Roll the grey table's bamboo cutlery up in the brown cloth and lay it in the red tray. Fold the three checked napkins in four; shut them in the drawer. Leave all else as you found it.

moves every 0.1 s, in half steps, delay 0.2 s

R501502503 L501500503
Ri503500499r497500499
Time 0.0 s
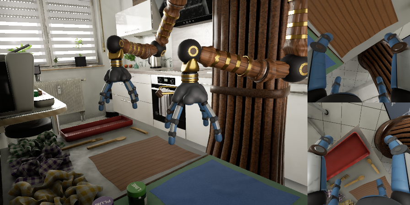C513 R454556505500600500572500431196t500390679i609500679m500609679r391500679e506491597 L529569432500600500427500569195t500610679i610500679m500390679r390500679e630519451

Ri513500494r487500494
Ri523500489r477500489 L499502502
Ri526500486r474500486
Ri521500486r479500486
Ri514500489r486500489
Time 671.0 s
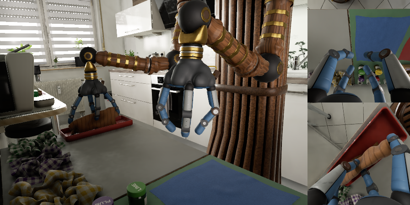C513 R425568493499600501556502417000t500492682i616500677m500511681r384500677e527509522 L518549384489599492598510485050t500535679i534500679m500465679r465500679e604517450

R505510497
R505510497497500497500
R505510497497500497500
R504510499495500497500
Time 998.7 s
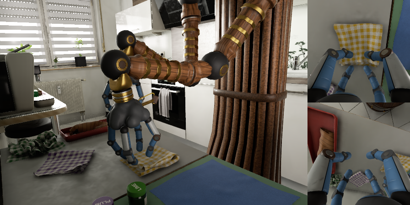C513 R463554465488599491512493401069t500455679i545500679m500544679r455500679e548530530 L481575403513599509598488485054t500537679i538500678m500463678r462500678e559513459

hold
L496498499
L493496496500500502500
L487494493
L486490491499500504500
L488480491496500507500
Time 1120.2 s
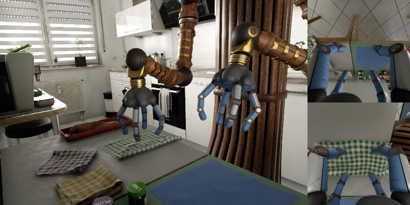C513 R483574449500600501599500486110t500435679i565500680m500565679r436500679e537531536 L552554409470593477595527482109t500564679i564500679m500436679r436500679e672522440

Re473494492
hold
Re473492494
hold
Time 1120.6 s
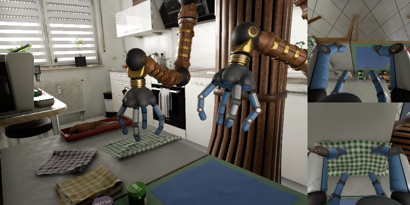C513 R483574449500600501599500486110t500435679i565500680m500565679r436500679e534531538 L552554409470593477595527482109t500564679i564500679m500436679r436500679e672522440

Re471492494
Re466492495
Re466492495
hold
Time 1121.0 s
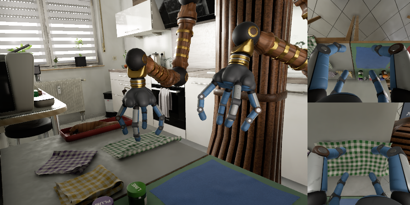C513 R482574449500600501599500485110t500435679i565500680m500565679r436500679e530530540 L552554409470593477595527482109t500564679i564500679m500436679r436500678e672522440

Re468492495
Re462490498
Re462490498
Re464490496
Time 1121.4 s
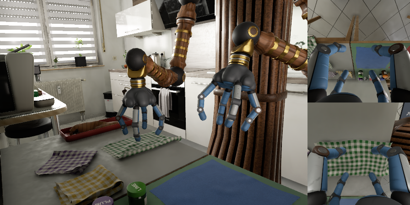C513 R483574449500600501599500486110t500435679i565500680m500565679r436500679e528530542 L552554409470593477595527482109t500564679i564500679m500436679r436500678e672522440

Re462488496
Re460486498
Re460486498
Re458486497
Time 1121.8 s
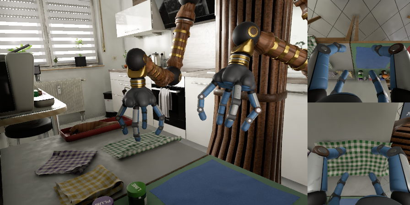C513 R482573449500600501599500485110t500435679i565500680m500565679r436500679e523529544 L552554409470593477595527482109t500564679i564500679m500436679r436500679e672522440

Re455486499
Re453484498
Re451482498
Re449480499
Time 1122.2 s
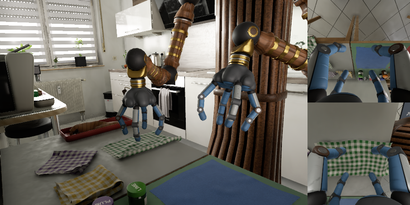C513 R482574449500600501599500485110t500435679i565500680m500565679r436500679e518528546 L552554409470593477595527482109t500564679i564500679m500436679r436500678e672522440

Re447478499
Re447476499
Re446474497
Re446474497
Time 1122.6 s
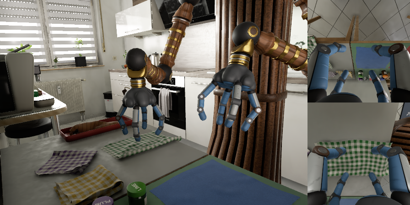C513 R482574449500600501599501485110t500435679i565500680m500565679r436500679e511526549 L552554409470593477595527482109t500564679i564500679m500436679r436500679e672522440

Re446472497
Re444468494
Re444466494
R496494507500502500500t500505500i494500500m500495500r505500500e453472492 L496504507
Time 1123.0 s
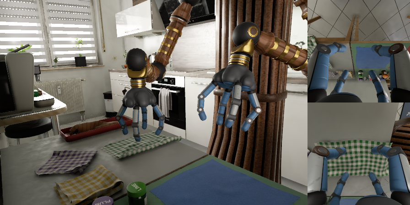C513 R482574449500600501599501485110t500435679i565500680m500565679r436500679e502522552 L552554409470593477595527482109t500564679i564500679m500436679r436500678e672522440

R485478511498508500500t500511500i489500500m500489500r511500500e462478494 L490506520498500502500
R476468517498514500500t500512500i488500500m500488500r512500500e469480500 L480508535497500503500
R462468527498516502500t500504499i493500499m500494499r506500499e476482505 L472510545497500503500
R452472533498516502500t500502500r501500500e482488508 L466512552497500503500
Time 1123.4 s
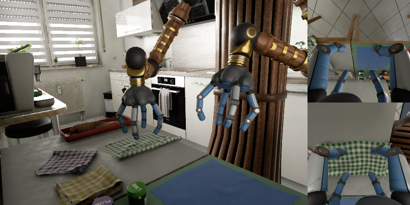C513 R481571450499600500598501483101t500440679i560500680m500560679r440500679e493518555 L551555411469592477595527482109t500564679i564500679m500436679r436500679e671522440

R443476537498518502500t500503499i496500499m500497499r502500499e484490509 L463512560497500503500
R439478538498518502500t500508499i490500498m500490498r509500498e482488508 L460514563497500503500
R437480538498516502500t500501500i499500500m500499500r501500500 L458514563497502503500
R437482536497516503500m500501501r499500501 L458514565497502503500
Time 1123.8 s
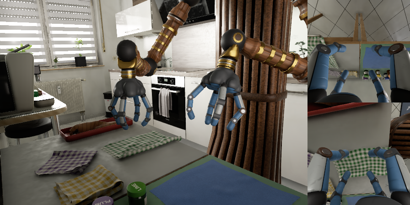C513 R470564456498600498595502470087t500447679i553500679m500554678r446500679e491516560 L543557421467591475594529482109t500564679i564500679m500436679r436500679e667524441

R438482534497518503500 L458514565497500503500e452518512
R442482531497518503500 L458516561497500503500e452518512
R448484524498518502500 L461516557497500503500e455516517
R451484518498518502500 L464516556
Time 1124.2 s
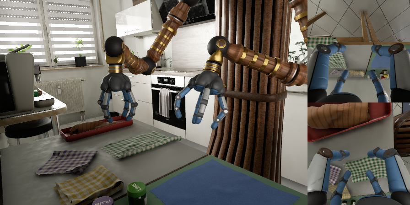C513 R454559464496600496590502455084t500448679i551500679m500551679r448500679e489515566 L532560436464589473593531481109t500564679i564500679m500436679r436500679e655529443

R452484514497518503500 L464514554500500502500
R452486512497518503500 L464514554499500504500
R451486510495518503500 L464516554
R451486508495518503500 L464516554498502502500
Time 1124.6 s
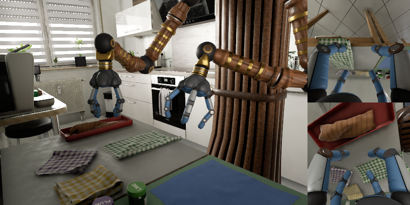C513 R444556467494600495583502445084t500448679i551500679m500552679r448500679e487513566 L525563447463588472593532481109t500564679i564500679m500436679r436500679e649531447

R451488508495518503500 L464516556497502503500
R454490505496518501500 L467516550
R461492502498516502500 L470514545500500502500
R467492499497512503500 L476510536500500502500
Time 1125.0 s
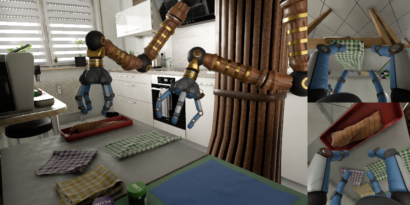C513 R433552468491599493574502433084t500448679i551500679m500552679r448500679e484511566 L516566458461587470592534480109t500564679i564500679m500436679r436500679e640533452

R477496501497510503500 L484508525
R487498501 L492506517
hold
hold
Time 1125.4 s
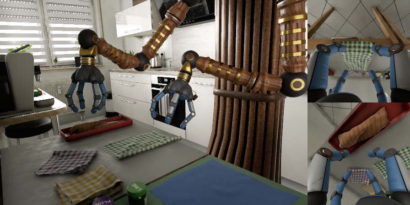C513 R425551468490599492567501426084t500448679i551500679m500552679r448500679e481508564 L511569466460587470591535480109t500564679i564500679m500436679r436500679e635534456

hold
hold
L503502505497500503500t500501500i502500500m500498500r499500500
L507504508495500505500
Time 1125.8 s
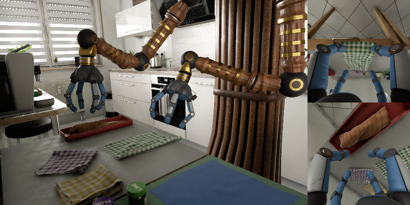C513 R425551468489599492567501426084t500448679i551500679m500552679r448500679e481508564 L510569466460587470591535480109t500564679i564500679m500436679r436500679e635534456

L512508511494500509500t500501500m500499500
L515512515492500510500e520496476
L517516516491500512500
L516518514488502516500
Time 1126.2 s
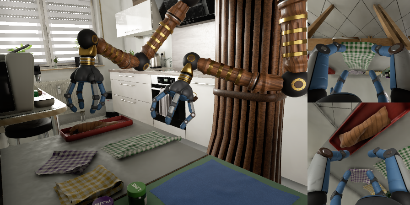C513 R425551468489599492567501426084t500448679i551500679m500552679r448500679e481508564 L512570467456583467590539478111t500565679i566500679m500434679r435500678e638534453

L514520513488502516500
L512522513489500514500
L507524508491500512500
L503528505494500511500
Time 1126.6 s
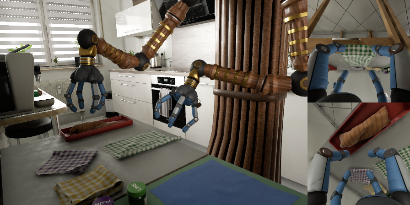C513 R425551468489599492567501426084t500448679i551500679m500552679r448500679e481508564 L515573470448576461585546475111t500565679i566500679m500434679r435500678e643533449

L501532504494500509500
L502538502495500505500
L502540502497500503500
L502538502497502505500
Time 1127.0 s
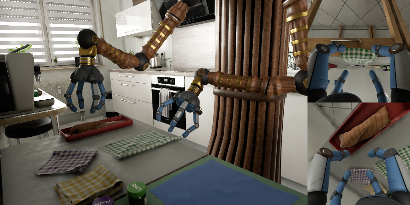C513 R425551468489599492567501426084t500448679i551500679m500552679r448500679e481508564 L515579470441568456581552472111t500565679i566500679m500434679r435500678e645532447

L502532502497502505500
L498524502497500503500
L493516496498500502500
L484508490
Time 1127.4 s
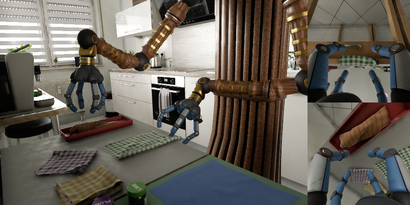C513 R425551468489599492567501426084t500448679i551500679m500552679r448500679e481508564 L515586470439565455579554470111t500565679i566500679m500434679r435500678e646532446

L477504485
L473502482
L473500482e485504503
L475502484
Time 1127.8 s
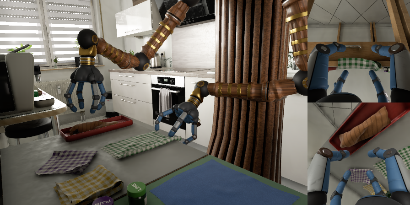C513 R425551468489599492567501426084t500448679i551500679m500552679r448500679e481508564 L512588468438564455579554470111t500565679i566500679m500434679r435500678e644532448

L477502485
L477500483
L479500485
L482500490
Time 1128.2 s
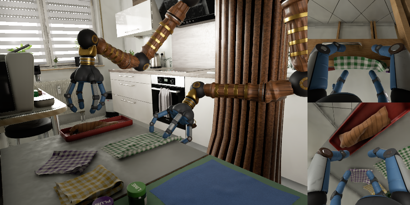C513 R425551468489599492567501426084t500448679i551500679m500552679r448500679e481508564 L506589463438564455579554470111t500565679i566500679m500434679r435500678e642533449

L487500493
L493502494
L497502497
hold
